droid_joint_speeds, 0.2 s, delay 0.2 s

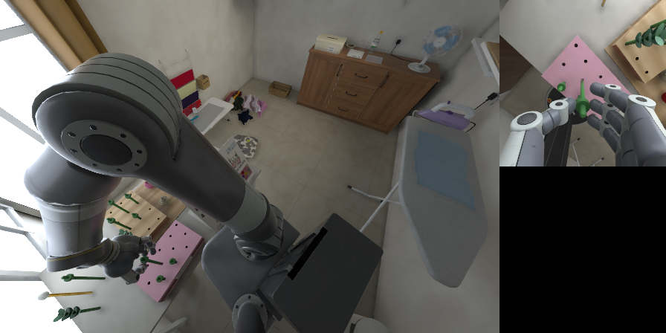R joints -33 19 23 126 -24 43 85, 310 335 1010, 1 0 -100, 85 -52 1, 21, tips 0 -23 176, 30 20 177, 0 21 178, -30 19 177. Torso joints 838. Base. Camera -9 106 1696, 41 -40 -82, -70 -71 0

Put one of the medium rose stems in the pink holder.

[-0.03, 0.07, -0.04, 0.02, -0.03, -0.10, 0.07, 0.97, 0.000, 0.000, 0.000, 0.000, 0.000, 0.000, 0.000, 0.000, 0.000, 0.000, 0.000, 0.000, 0.000, 0.000, 0.000, 0.00]
